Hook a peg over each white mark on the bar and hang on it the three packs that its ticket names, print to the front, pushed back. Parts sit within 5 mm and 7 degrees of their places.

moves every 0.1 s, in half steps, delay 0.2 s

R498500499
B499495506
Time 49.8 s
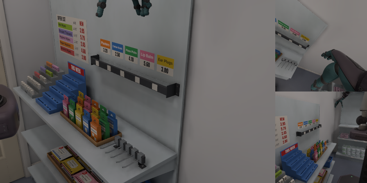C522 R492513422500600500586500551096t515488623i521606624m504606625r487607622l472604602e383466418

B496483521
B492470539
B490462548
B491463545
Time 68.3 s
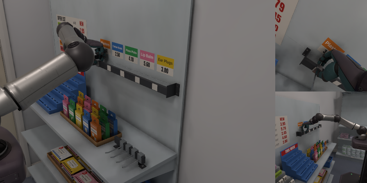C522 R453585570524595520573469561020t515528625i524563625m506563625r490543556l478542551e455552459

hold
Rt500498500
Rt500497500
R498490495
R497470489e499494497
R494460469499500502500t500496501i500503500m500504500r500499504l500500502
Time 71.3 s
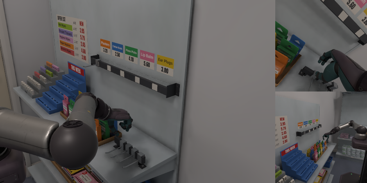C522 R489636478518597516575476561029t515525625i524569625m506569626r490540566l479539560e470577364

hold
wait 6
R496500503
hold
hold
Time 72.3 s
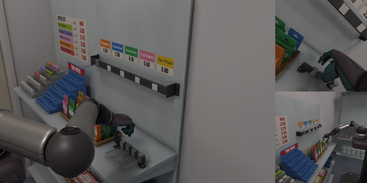C522 R490639476518597515575476561029t515525625i524569625m506569626r490540566l479539560e469579362

hold
R498512499499500497500
R496526500
R496536500
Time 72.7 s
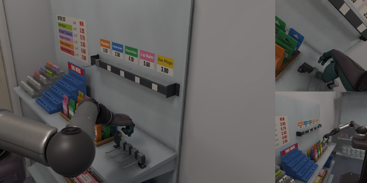C522 R490640477518597515575476561029t515525625i524569625m506569626r490540566l479539560e469579363

R498536499
R498524499
hold
hold
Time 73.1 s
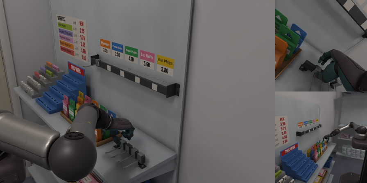C522 R490645477519597515575476561029t515525625i524569625m506569626r490540566l479539560e470583363

Rt500506500i500495500m500494500
hold
Ri500495500m500494500
Rt500505500i500495500m500494500
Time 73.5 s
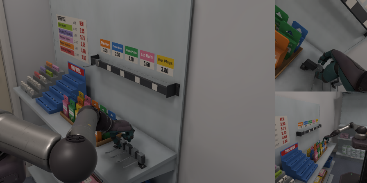C522 R490646477519597515575476561028t515525625i524568625m506568626r490540566l479539560e470584364

Rt500499500i500495500m500494500
Rt500499500i500495500m500497500
Rt500504499i499499500m500498499
Rt501510498i499499499m500497498r500500499l500500499
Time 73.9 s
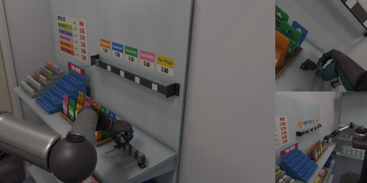C522 R490646477519597515575476561017t515530625i524562626m506561626r490540566l479539560e470584364

Rt501514496i499497498m500495497r500500497l500500497
Rt501514496i499495498m499494497l501500497
R498496499m499493497r500500497
R498478499r500500497l501501497
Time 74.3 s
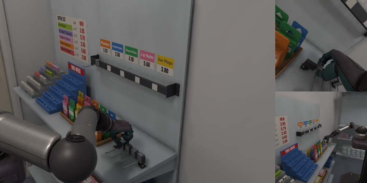C522 R490646477519597515575476561015t515530625i524561625m507561626r490540565l479539559e470584364

R497456501
R497434505r500500497
R492424514r500500497l500500498
R482416540
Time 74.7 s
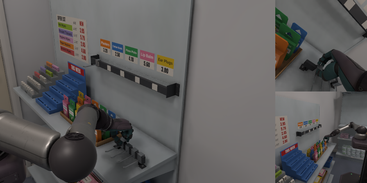C522 R490644477519597515575476561015t515531624i523561625m506560626r490540562l479540555e469582363

R469412565r500501497l500500498
R461410583e529450592
R457408590499500502500
R456408592r500501499l500501499
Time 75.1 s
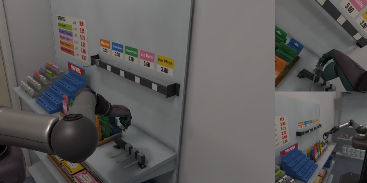C522 R488630482519597515575476561014t515531624i523561625m506560625r490540559l479540553e471572369

R456408592
R456408592499498502500e507448604
R456408592m500494498r499501499l500501499e500452603
R456408592e495456605
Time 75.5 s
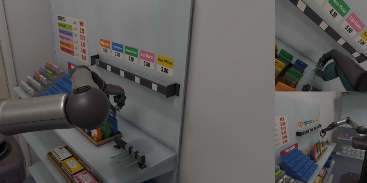C522 R481614498518597514575477562014t515531624i523561625m506560625r490541557l479541552e475562386

R456408592e488456605
R456408592500500500500e482456604
R456410592e475458603
R460410594499500502500e471462603
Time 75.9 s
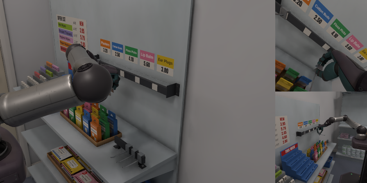C522 R474599514517597514575478562014t515531624i523561625m506560626r490542556l478542551e475554404

R466416595e467468601
R484432596e468480599
R499454593e470494591
R511472579
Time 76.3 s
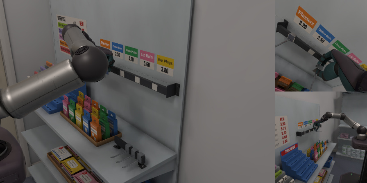C522 R467584531517598513575479562014t515531624i523561625m506560626r490542556l478542551e470547422

R515484561
R511492534
R506496515
hold
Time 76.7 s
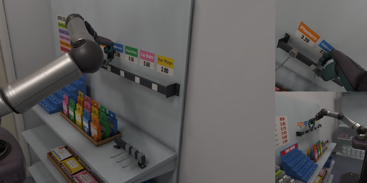C522 R468578546516598513575479562014t515531624i523561625m506560626r490542556l478542551e465546436

hold
Rt500512497r500501499
hold
hold
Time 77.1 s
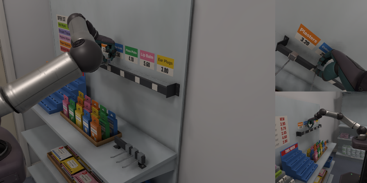C522 R468577548517598513575479562014t515531624i523561625m506560626r490542556l478542551e465546437

hold
hold
R501498494
hold
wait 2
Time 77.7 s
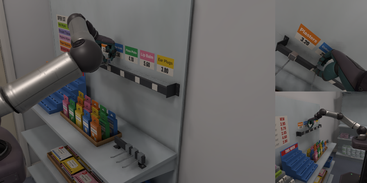C522 R468577548517598513575479562014t515531625i523561625m506560626r490543556l478542550e465546437

hold
R504498502
R511500506499498502500
R515502510
R516504509497498501500
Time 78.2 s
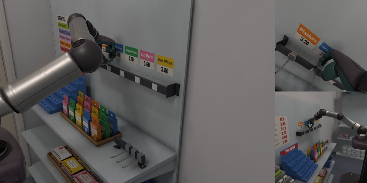C522 R469577548517598513575479562014t515531625i523561625m506560626r490543556l478542550e465546437

R511508506
R504514500
R501520498e508516502
R500526496
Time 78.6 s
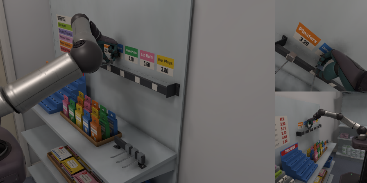C522 R471579550516598512575480564015t515531625i523561625m506560626r490543556l478542550e465547439

R500528496
R500526496503500499500t500510497i500497499m500496498
R498516495506500494500t500503499i500499499m500498499
R497508494510500490500t500499500i500501500m500501500
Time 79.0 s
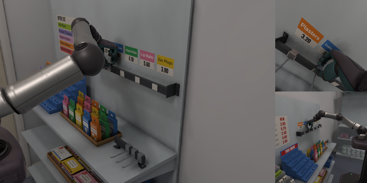C522 R471583550516598512575480564014t515531625i523561625m506560626r490543556l478542550e466549439

R496502495512500486500t500497500i500503500m500503500
R496500495512500486500t500496500i500505500m500505500
R496498495509500489500
Ri500502500m500504500r500499501l500499501
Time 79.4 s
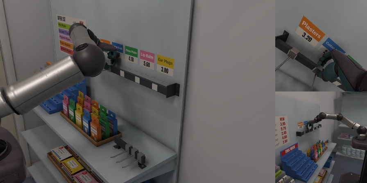C522 R471585550522596517573472562019t515528625i524563625m506562626r490543556l478542550e467549437

Rr500499502
hold
Rr500499502l501500501
Rl501500501
R498488495r500500502l501500502
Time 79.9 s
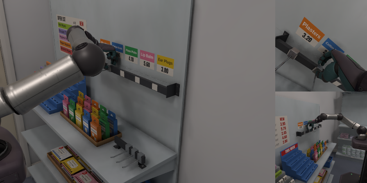C522 R471585550525595520572468561025t515526625i524566625m506567626r490542558l478541552e467549436

R497470489t501500500e500496496
R494462469498500504500t500498500i500503501m500502500r500500503
R489470437497502505500r500500503l500499502
R487484404495502509500t500499500r500500503
R484498379494502511500i500501500r500500503l501498503e518488405
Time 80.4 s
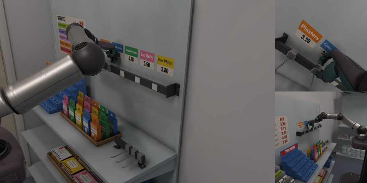C522 R470581548525595520572468562026t515526625i524566625m506567626r490541560l479541554e467548434

R494518374495502509500l501498503e523502396
R512546379494502506500r500500502e525518393
R529570390r500500502l500500502e525532393
R540584399e523542396
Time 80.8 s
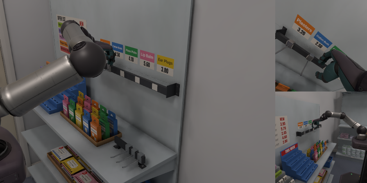C522 R468581530520596517574474561029t515525625i524569626m506569626r490541564l479538557e470545419

R542590402499500502500r500499501e518548396
R544592403r500499501l500501501e512552395
R545592406e505552395
R545592406e499556394
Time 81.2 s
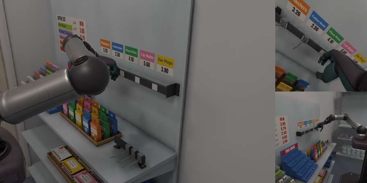C522 R474594512519597515575476561029t515525625i524569626m506569626r490541565l479538559e474551401

R545592406e492558398
R545592406e485560398
R544590408e478560399
R544592408e471560399
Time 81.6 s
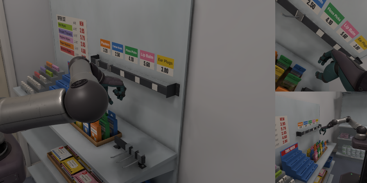C522 R482610496519597515575476561029t515525625i524569626m506569626r490540566l478539559e474561383

R543590410e465560406
R543588414
R538578427
R530564446
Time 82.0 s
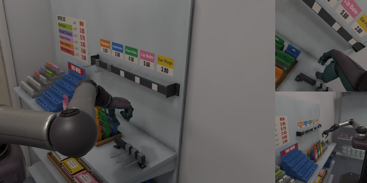C522 R490626480519597515575476561029t515525625i524569626m506569626r490540566l478539559e469571365

R518544467
R509522484
hold
R499500497
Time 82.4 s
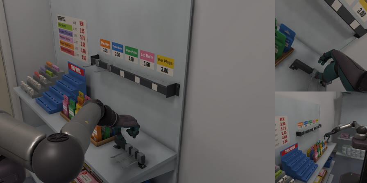C522 R496638470518597515575476561029t515525625i524569626m506569626r490540566l478539559e464579355

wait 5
R497498501
R498498504
hold
hold
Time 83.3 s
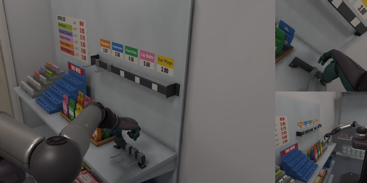C522 R496639469518597515575476561029t515525625i524569626m506569626r490540566l478539559e464579355

hold
hold
R497514501
R497530501
R497540501
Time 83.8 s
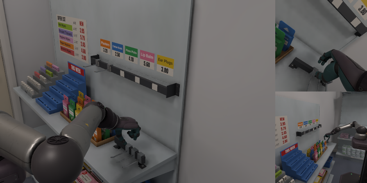C522 R496639469518597515575476561029t515525625i524569626m506569626r490540566l478539559e464579355

R498538499
R498524499
hold
hold
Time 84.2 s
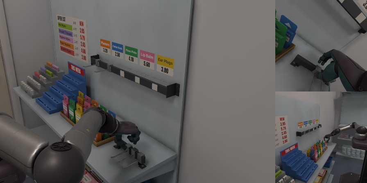C522 R496645469518597515575476561029t515525625i524569626m506569626r490540566l478539559e465584356

Rt500506500i500494500m500494500
hold
Ri500494500m500494500
Rt500500499i500493500m500494500
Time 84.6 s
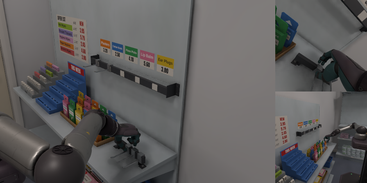C522 R496646469518597515575476561027t515526625i524568626m506568626r490540566l478539559e465585356

Rt500499500i500494500m500494500
Ri500493499m500493499
Rt500503500i499497499m500498499
R496500498t501509498i499497498m500497498r500500498l500500499
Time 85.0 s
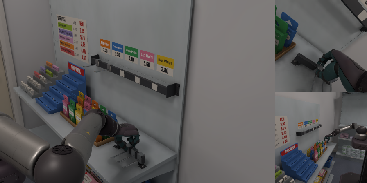C522 R496646469519597515575476561017t515528624i524560626m506561626r490540566l478539559e465585356

Rt501513496i499495498m499496497r500500497l501500497
Rt501513496i499494498m499495497
R497496501t501511497i499493498m499494497r500500497l501501497
R497478501r500500497l501501498
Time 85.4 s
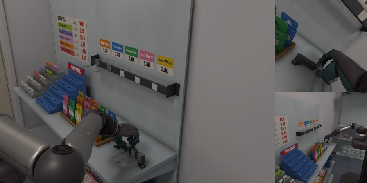C522 R496646469519597515575476561015t515530624i524560626m507560626r490540565l479539558e465585356

R497456501l500500498
R495434504r500500497l500500498
R493422512
R486410533r500501497l500501498e512440532
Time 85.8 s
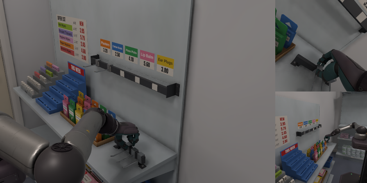C522 R496644470518597515575476561014t515530624i524559626m506560625r490540561l479540555e465583356

R479404559e525440555
R472398576499500502500e531436572
R470396584m500495498r500501498l500501498e531434585
R467396585e525434587
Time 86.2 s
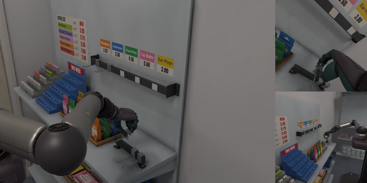C522 R494629474519597515575476561014t515530624i524559626m506559625r490541558l479541553e466573360

R467396585e520436589
R468396583499500502500r499501499e514438587
R468396583e508440589
R468396583499498502500e503444591
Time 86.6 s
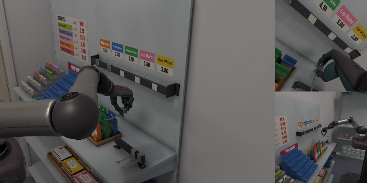C522 R490612489518597515576477561014t515530624i524559626m506559625r490541556l478541551e471561374

R467396585e498446590
R472398585e495450593
R477402588500500500500e491456595
R492420589e493470596
